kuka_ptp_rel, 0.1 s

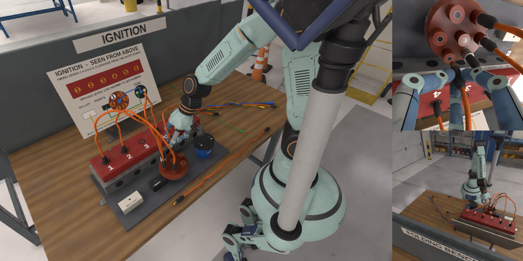R joints -16 6 129 39 24 -79, 378 184 996, 21 36 -91, 46 78 42, 11, tips 0 -13 145, 11 8 147, -14 4 148. Torso joints 275. Base. Camera -45 595 1621, 43 -58 -69, -80 -60 1

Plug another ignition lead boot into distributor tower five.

PTP_REL {A1 -1.35, A2 -0.82, A3 2.24, A4 2.52, A5 -4.57, A6 -2.77}
GRIP(0.0)
